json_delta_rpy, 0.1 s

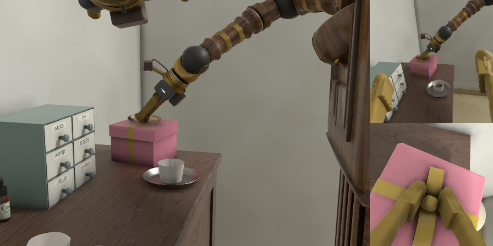R 577 -392 121, 69 -5 -72, -7 -100 -1, 16. L 403 126 372, 19 -98 -6, -96 -20 20, 100. Camera 230 610 318, 22 -95 -20, -97 -23 1

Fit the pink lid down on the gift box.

{"right": {"position": {"x": -0.2, "y": -0.3, "z": -0.2}, "rotation": {"roll": -0.1, "pitch": 0.2, "yaw": 0.0}, "grip": 0.08}}
